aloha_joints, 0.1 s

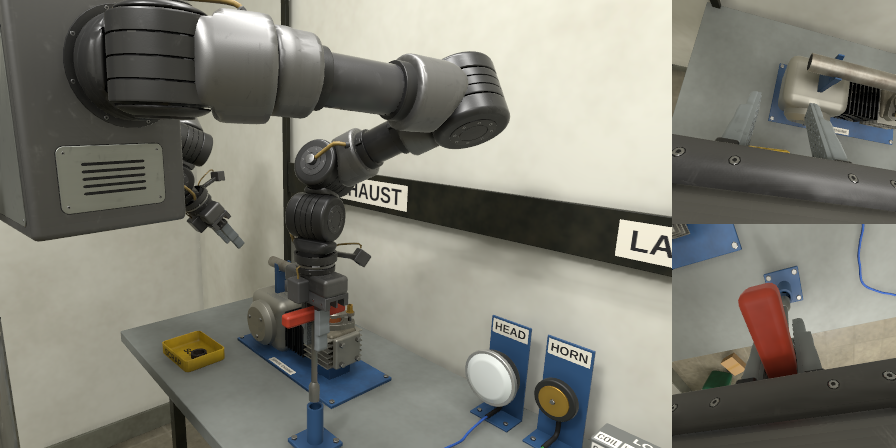R joints 88 25 -123 132 -65 -24 19, 337 -202 198, 0 0 -100, -12 -99 0, 20. L joints 94 26 -128 137 -70 -62 13, 465 217 267, 63 -7 -77, -11 -99 0, 48. Torso joints 926. Camera -176 -733 561, 71 67 -22, 69 -72 1
[1.635, 0.459, -2.236, 2.384, -1.224, -1.083, 0.233, 0.44, 1.533, 0.442, -2.148, 2.306, -1.129, -0.412, 0.331, 0.18, 0.926]

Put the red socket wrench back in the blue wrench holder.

[1.635, 0.459, -2.236, 2.384, -1.224, -1.083, 0.233, 0.44, 1.517, 0.448, -2.151, 2.289, -1.122, -0.422, 0.309, 0.00, 0.926]
